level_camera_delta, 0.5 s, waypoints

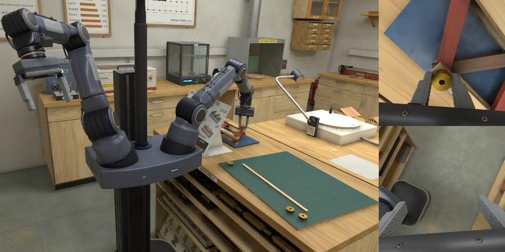R -381 234 827, 36 91 -20, -48 0 -88, 110. L 356 600 1747, 0 100 0, -95 0 30, 29. Base. Camera 675, 1 33 94, 100 -4 0

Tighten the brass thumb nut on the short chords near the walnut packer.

R500500500500500500500 L501501499500464500515 B500500500
